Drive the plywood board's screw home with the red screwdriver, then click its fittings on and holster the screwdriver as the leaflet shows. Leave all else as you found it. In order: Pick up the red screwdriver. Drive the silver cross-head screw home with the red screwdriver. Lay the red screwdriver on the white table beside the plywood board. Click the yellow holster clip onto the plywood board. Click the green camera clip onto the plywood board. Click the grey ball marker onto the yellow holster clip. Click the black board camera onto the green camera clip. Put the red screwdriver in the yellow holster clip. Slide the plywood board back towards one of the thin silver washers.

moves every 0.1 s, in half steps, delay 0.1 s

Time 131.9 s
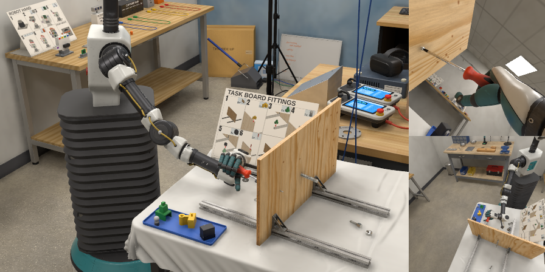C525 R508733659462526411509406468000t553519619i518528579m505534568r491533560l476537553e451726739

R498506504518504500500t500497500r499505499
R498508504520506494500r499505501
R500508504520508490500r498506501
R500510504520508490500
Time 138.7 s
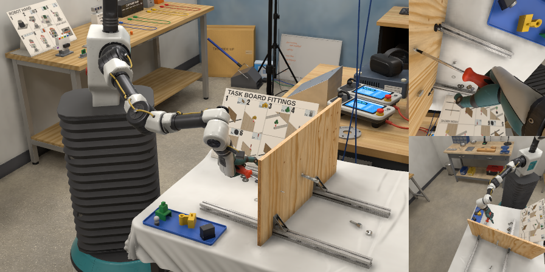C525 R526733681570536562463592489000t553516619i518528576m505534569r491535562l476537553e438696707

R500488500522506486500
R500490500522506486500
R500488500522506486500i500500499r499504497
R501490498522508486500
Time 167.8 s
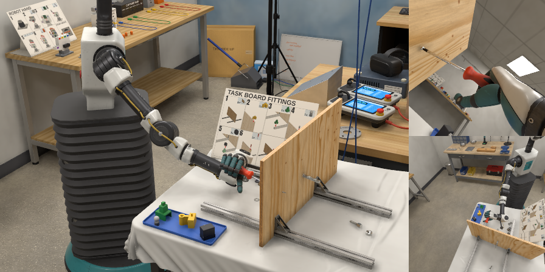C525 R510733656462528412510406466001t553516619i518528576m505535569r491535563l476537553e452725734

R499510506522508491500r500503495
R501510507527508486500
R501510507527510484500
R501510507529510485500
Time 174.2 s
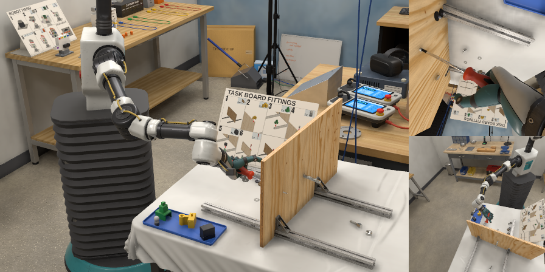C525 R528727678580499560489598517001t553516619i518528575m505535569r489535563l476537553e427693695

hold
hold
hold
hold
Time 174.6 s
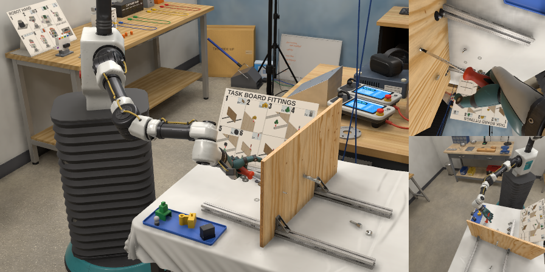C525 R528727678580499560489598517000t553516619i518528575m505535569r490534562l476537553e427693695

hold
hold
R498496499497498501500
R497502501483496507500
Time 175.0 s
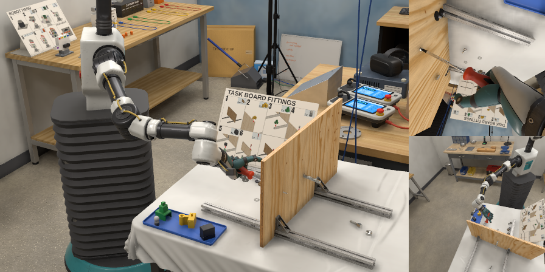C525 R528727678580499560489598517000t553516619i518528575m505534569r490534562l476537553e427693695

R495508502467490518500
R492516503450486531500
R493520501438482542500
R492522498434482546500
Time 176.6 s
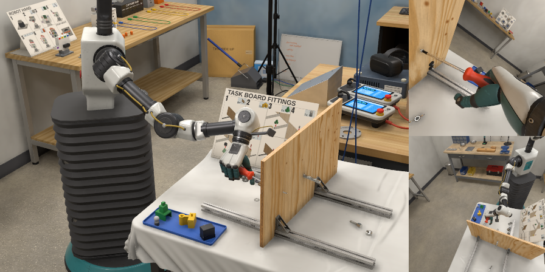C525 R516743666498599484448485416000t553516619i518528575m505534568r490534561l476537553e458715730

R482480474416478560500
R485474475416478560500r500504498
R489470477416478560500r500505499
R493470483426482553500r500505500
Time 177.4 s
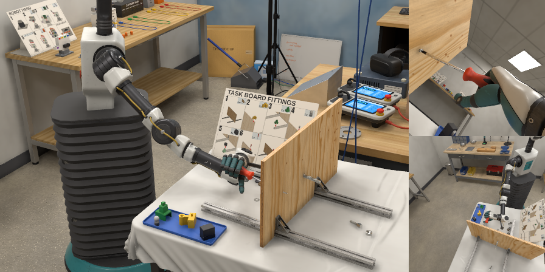C525 R511733656464529412506406467000t553516619i518528575m505534569r490535564l476537553e454723735

R498504499511502510500
R499506502516504503500r499503495
R500510504523508493500r498502494
R502512505527510486500
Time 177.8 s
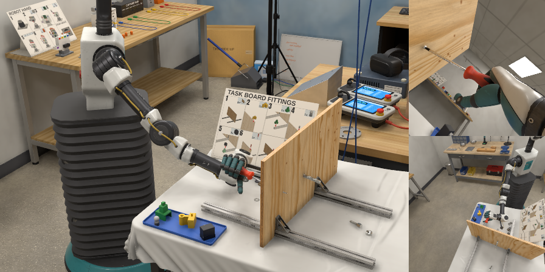C525 R510733656463530412511407464001t553516619i518529576m505535569r491534563l476537553e452724734

R501512507529512485500r499502493
R501512507529512485500
R501512507529512485500r501503494
R503510508529510485500
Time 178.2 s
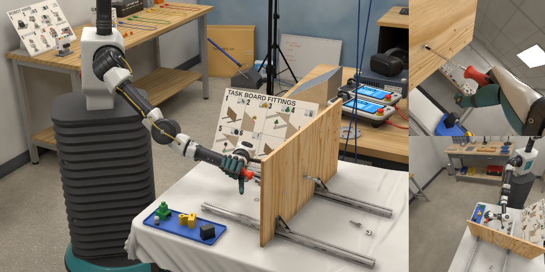C525 R510736657463545419500413451001t553516619i518529576m505535569r490534561l476536553e454723735

R503510508529510485500
R505508509531512486500
R505508509532512484500
R505508509532512484500
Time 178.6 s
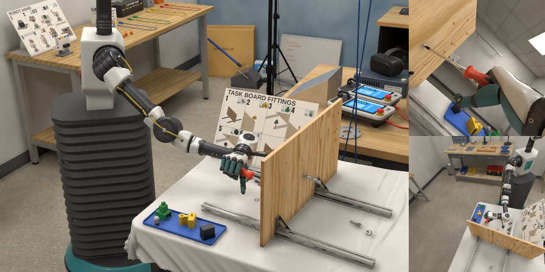C525 R511739659465564431485424437001t553516619i518529576m506535568r491534561l476536553e456721736

R505508509530512483500
R506506510529510485500
R506506510531510486500
R506504510531510486500
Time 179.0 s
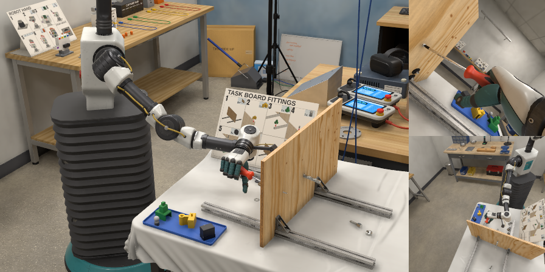C525 R512741661471579446472439426000t553516619i518528576m506534567r491533560l476536553e458719736

R506504510529512485500
R508504511529510485500r499505500
R508502511529510485500r499506501
R508500511529510485500r499506502
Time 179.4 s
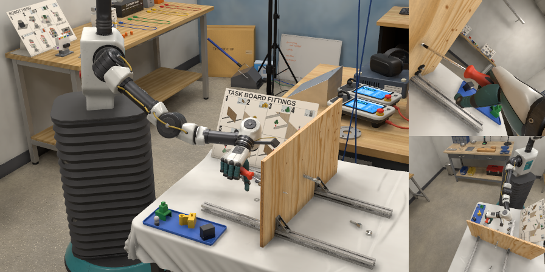C525 R513743663478590462461457419000t553516619i518528575m506534567r491533561l476536553e460716735

R508500511529510485500r499506501
R510500511527510484500r500505499
R510500511529510485500r500504497
R508498511529510485500
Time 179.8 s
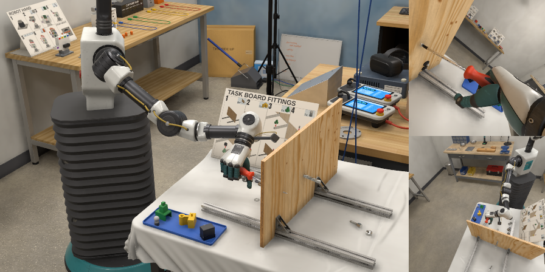C525 R515743666488597479452476415000t553516619i518528575m506534568r490536564l476537553e461714732

R508496511529508485500
R508496511527508484500
R508496511527510484500
R508496511530510483500
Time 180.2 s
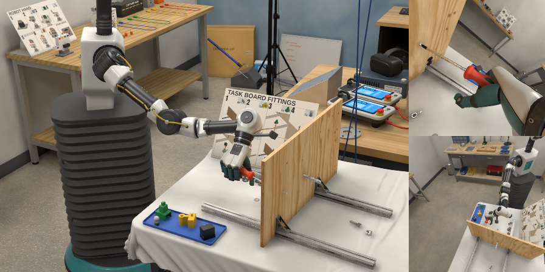C525 R517744668499600496446496416000t553516619i518528575m505534568r490536564l476537553e460711729

R508494511530510483500
R508494511530508483500
R509494509530508483500
R509492509530508483500
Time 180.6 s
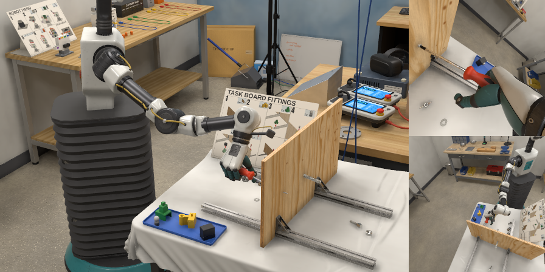C525 R518743671511599512441517421000t553516619i518528575m505535568r490536564l476537553e459708726

R509492509530510483500
R509492509530510483500
R507490508531508481500r500501492
R507490508531508481500r501501491
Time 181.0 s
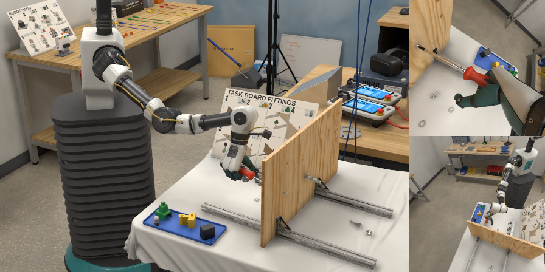C525 R521743673524593527440536429001t553516619i518528575m505535569r490537565l476537553e457706721

R506488507531508481500
R507488508529510481500r502501491
R506488505529508481500r502501491
R506488505531508481500
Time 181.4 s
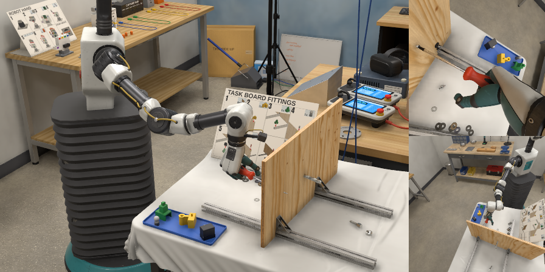C525 R523741675537584540442555440000t553516619i518528575m505535568r490535563l476537553e453704716

R506486505531508481500
R506486505531510481500
R505486504529510481500
R504486502529510481500
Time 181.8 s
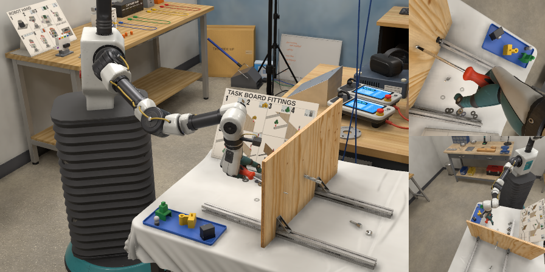C525 R525739677549571551446571454000t553516619i518528575m505534568r491534562l476537553e449702710

R504486502529510481500r499504497
R504484502531510481500r499504498
R504484502531510481500r499504498
R502484501531508481500r500503496
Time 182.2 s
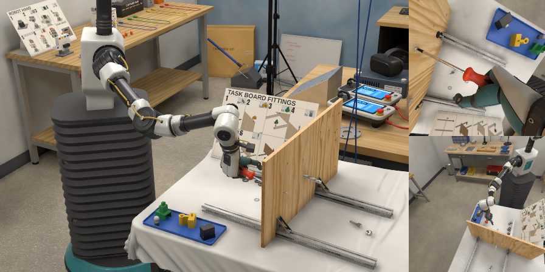C525 R526737677559557557453582467000t553516619i518528575m505534568r490535563l476537553e443700705

R502486501529508481500r501502494
R503484499529510481500r502501492
R503486499529510481500
R503486499529510481500
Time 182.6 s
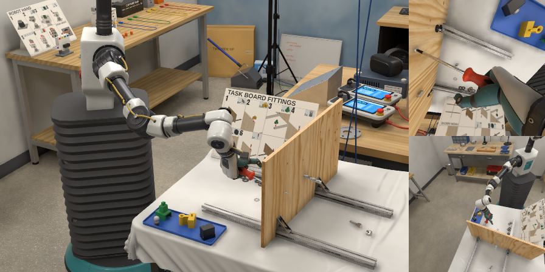C525 R527734678568539562462591485000t553516619i518528575m505535569r490536563l476537553e438698701

R501486498529508481500
R502486496529510481500
R500484496529510481500i500500499r500503496
R502484496526508479500r500503495
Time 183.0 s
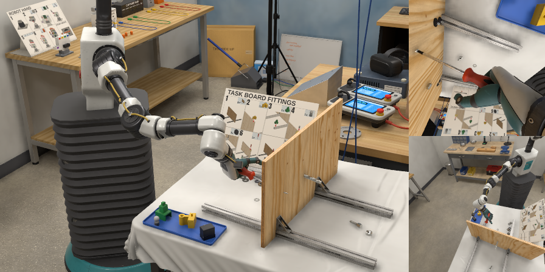C525 R528731678575520563473596502000t553516619i518528575m505534569r490535562l476537553e434696698

R499484497517506479500
R498488499509504482500r501502493
R498490499r501502492
Rr502502491
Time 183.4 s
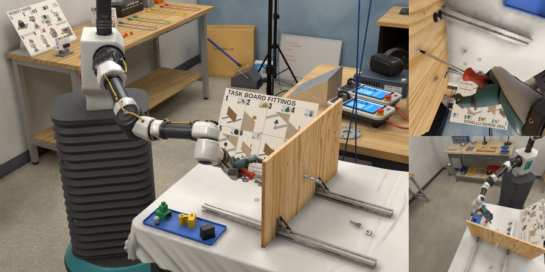C525 R529728677580501560487598516000t553516619i518528574m505534569r490535563l476537552e429694696

R499492502
hold
hold
hold
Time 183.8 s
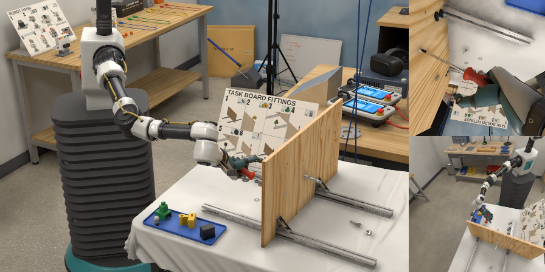C525 R529728677580499560489598516000t553516619i518528574m505534569r491534561l476537552e428694696

hold
hold
hold
hold
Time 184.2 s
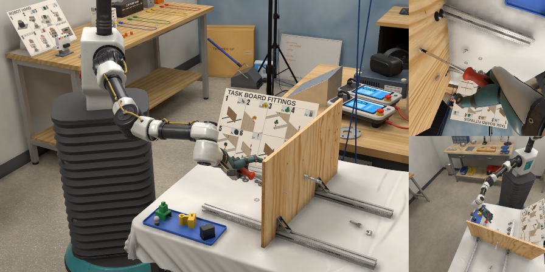C525 R529728677580499560489598516000t553516619i518528574m505534568r491534561l476537552e428694696

hold
hold
hold
hold
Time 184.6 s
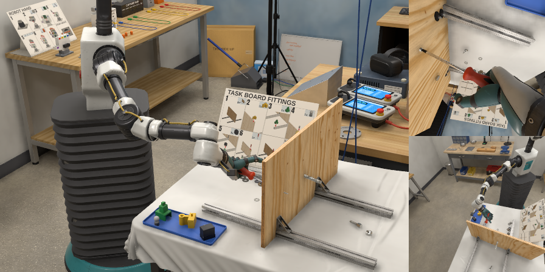C525 R529728677580499560489598516000t553516619i518528574m505534568r491534561l476537552e428694696

hold
hold
R497500501486496507500
R496506500468490516500
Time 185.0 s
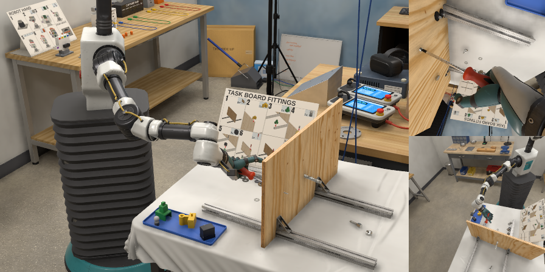C525 R529728677580499560489598516000t553516619i518528574m505534568r491534561l476537552e428694696

R493514501450486531500
R493520501438484542500
R491524500433482548500
R490522498433484548500
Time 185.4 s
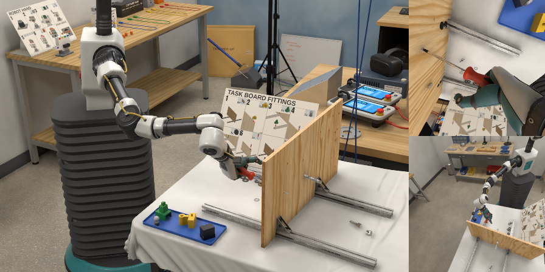C525 R528731677574523563476597494000t553516619i518528575m505534568r491533560l476537552e431696697

R488518492433484548500
R487516490434484546500
R485514489436484547500
R485512486435484549500
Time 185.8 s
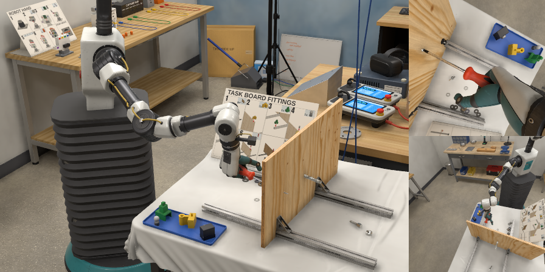C525 R525738675552571548451570448000t553516619i518528575m505533567r492533560l476537552e444704707

R483510485435484549500
R482506482432484550500
R481504480429482551500
R484498482437484545500
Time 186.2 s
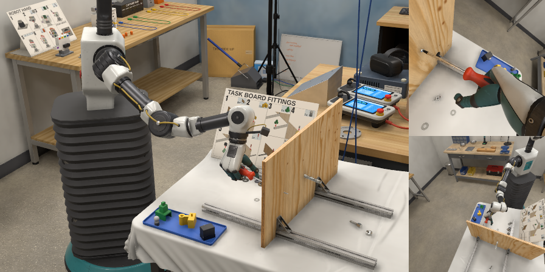C525 R521742671526594520443532424000t553516619i518528575m505534568r491533561l476537553e455710722

R487496485450488536500
R491496491473492525500
R493498497491496518500
R496498503504500511500
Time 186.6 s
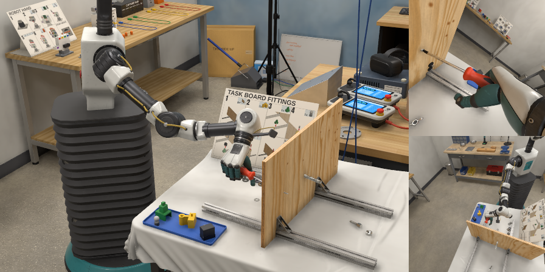C525 R517743666498599484449485415000t553516619i518528575m505534568r491533560l476537553e459714730

R497500505509502509500
R501502507517504501500
R505500509523506493500
R506498510527508484500
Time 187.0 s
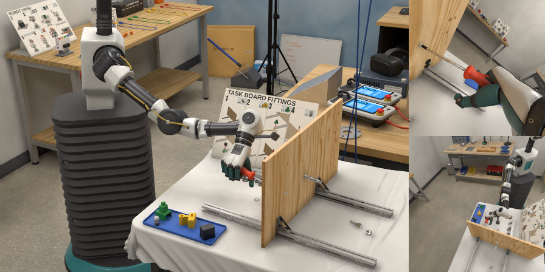C525 R516744667493599488449486415000t553516619i518528574m506533567r492533560l476537553e461711731

R508498511528510482500
R508496511530510483500
R508494511530510483500r498505500
R508494511530508483500r497505501
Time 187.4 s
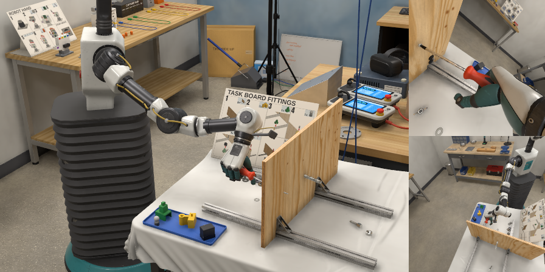C525 R518744669504600504443506418000t553516619i518528574m506534567r492533560l476537553e461709728

R509494509530508483500r497506502
R508494511530508483500
R508492511530510483500r500504497
R508492511531508481500m500501495r502502493
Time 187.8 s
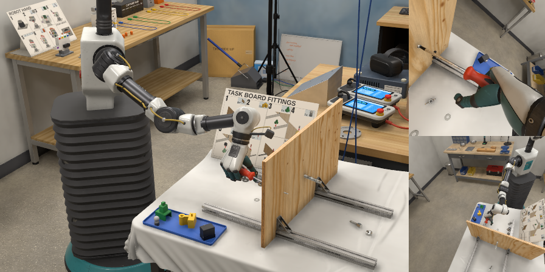C525 R519743671515597517441523423000t553516619i518528574m505535569r489536564l476537553e459707724

R509490509531508481500
R509490509531508481500
R509488509531508481500r501502493
R507488508531508481500r501501491
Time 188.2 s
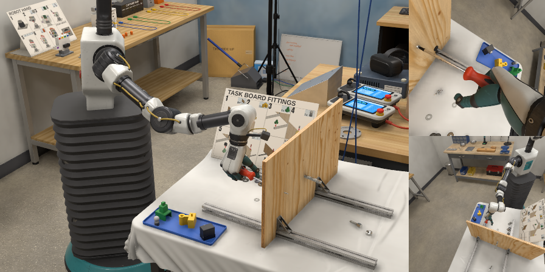C525 R522742673530589534441545433000t553516619i518528574m505535569r490536563l476537553e456705719

R506488505531508481500
R506486505531508481500r501501491
R506486505531508481500
R506486505531510481500
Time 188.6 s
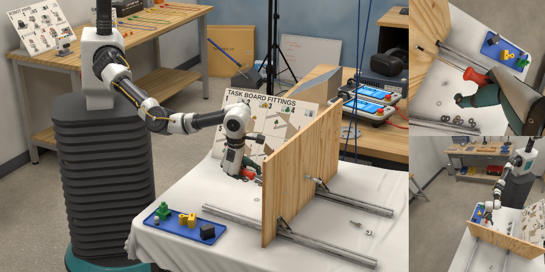C525 R524740675543578546444563446000t553516619i518528574m505534568r490534562l476537553e452703714

R505486504531510481500
R505486503532510480500r500504498
R505486503529508481500
R504484502529508481500r500504499
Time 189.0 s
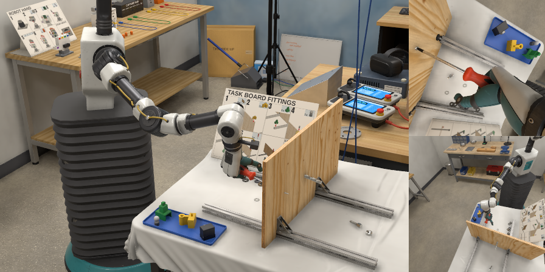C525 R526738676554563556450577462000t553516619i518528574m505534568r490534562l476537552e447701709

R504484502529510481500r500503497
R504486502532510480500r501503495
R504486502532510480500r501502492
R502484501529508481500
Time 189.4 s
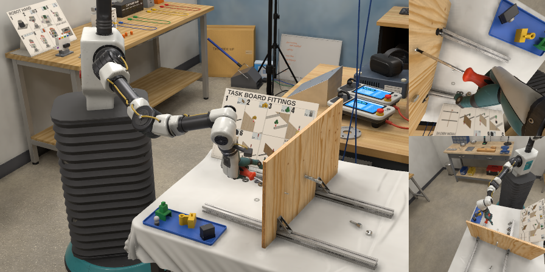C525 R527735677564548561457587476000t553516619i518528574m505534569r490536564l476537553e442699704

R501484498529508481500
R501484498529508481500i500500499r500503495
R501484498529510481500
R501484498529510481500r500502494
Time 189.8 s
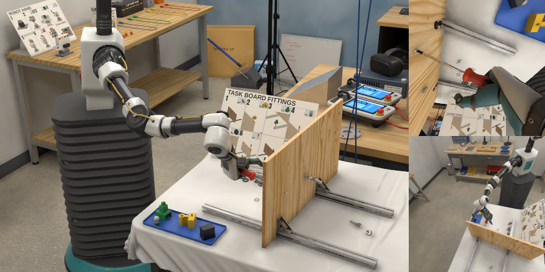C525 R528732677572528564468594494000t553516619i518528574m505534569r490535563l476537553e438697701

R501486498529510481500r501502493
R499484497524508478500r502502492
R499484497515506478500r503502492
R498486499506502483500
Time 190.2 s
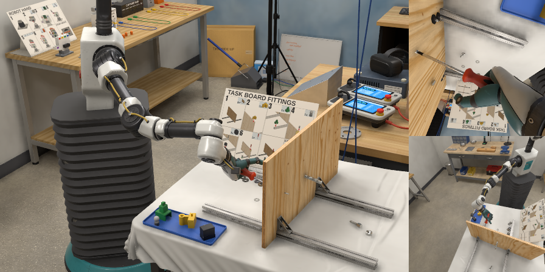C525 R529729677579506561482597514000t553516619i518528573m505534569r490535562l476537552e434696698

Rr499503497
hold
Rr498504498
hold
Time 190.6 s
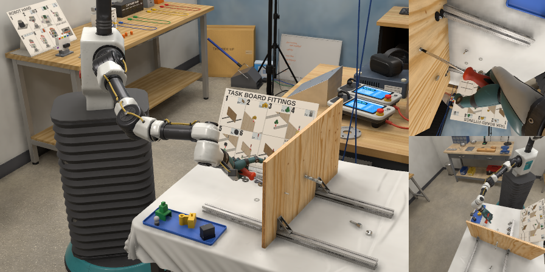C525 R529728676579499561489598516000t553516619i518528574m505534568r491534562l476537553e430695697

Rr500503495
R499494502501500498500r501502493
hold
hold
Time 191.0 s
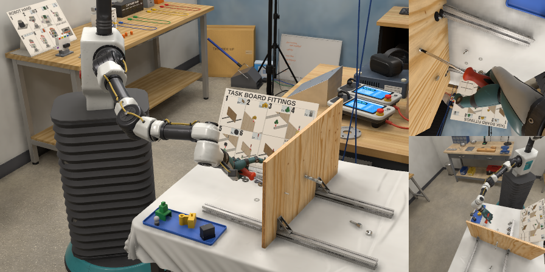C525 R529728676580499561489598516000t553516619i518528574m505534569r490535563l476537553e430695697

hold
Rr500503496
hold
Rr501503496
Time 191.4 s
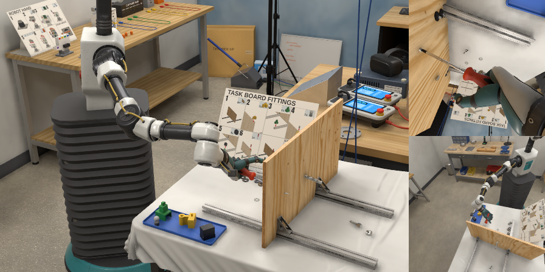C525 R529728676580499560489598517000t553516619i518528574m505534568r490534562l476537553e430695696

hold
hold
Rr501503495
hold
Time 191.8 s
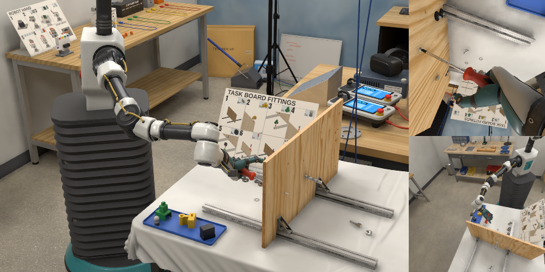C525 R529728676580499560489598517000t553516619i518528574m505534568r491535562l476537553e430695696

hold
R497498501486496507500
R496504500471492515500
R493514501451486528500
R492522503439482540500
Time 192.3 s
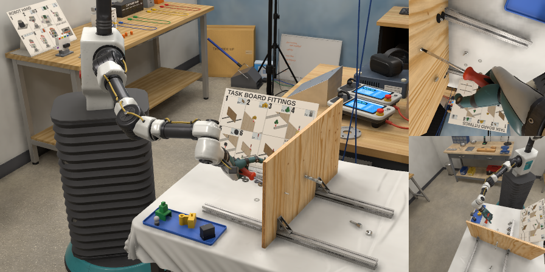C525 R529729676578507562485598509000t553516619i518528574m505534568r491534562l476537553e430695696

R491522500431482547500r499503496
R491520496432484550500r498503497
R488518492433484548500
R486516491433484548500
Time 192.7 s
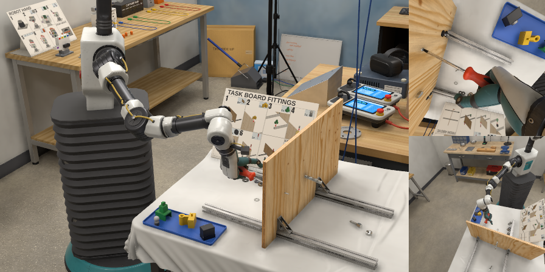C525 R527735676566545560463589473000t553516619i518528574m505534568r491534562l476537553e438700702

R485516489433482548500
R485512486433482548500r501504496
R485510486433482548500
R482506482432482550500
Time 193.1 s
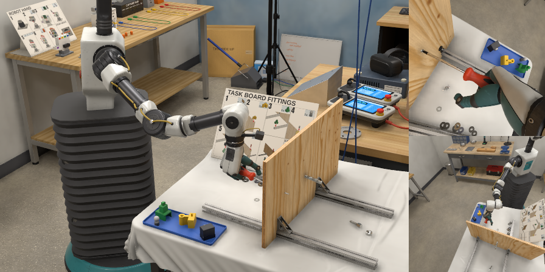C525 R523741672537586534445550433000t553516619i518528574m505534569r489534563l476537553e451706715

R483504481432482550500
R484498482439484544500
R488496488450486536500
R491496491470492526500
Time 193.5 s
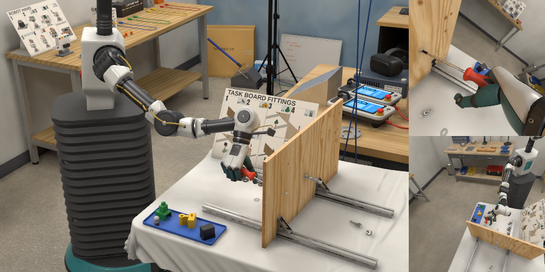C525 R518743667506600495445500416000t553516619i518528574m505534568r490534562l476537553e459712728

R494498499490496517500
R496498503504500511500
R497500505511500510500
R501500507517502501500
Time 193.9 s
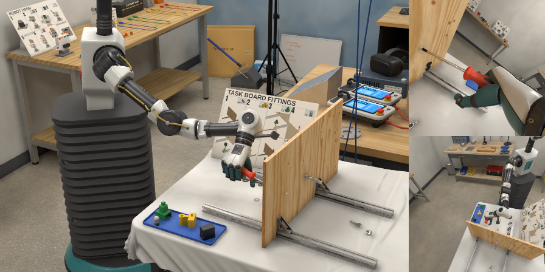C525 R517743665494599484449483415000t553516619i518528574m505534568r490534562l476537553e461712731

R504500511521506492500r500503496
R506500512527508486500
R507498512528508482500
R508496511530508483500
